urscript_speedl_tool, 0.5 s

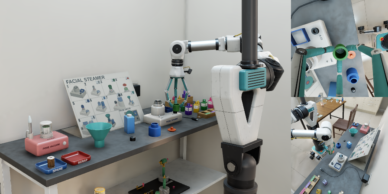R 162 413 1732, 0 100 0, -1 0 -100, 36, tips 0 -21 199, 22 14 199, -22 13 199. Camera 533, 0 21 98, 100 0 0

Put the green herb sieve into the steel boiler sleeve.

speedl(in_tool([-0.137, -0.128, -0.053, 0.00, 0.00, -0.88]), a=5)
rq_move(224)
set_thumb([0.000, 0.000, 0.000])
set_index([0.000, 0.000, 0.000])
set_middle([0.000, 0.000, 0.000])
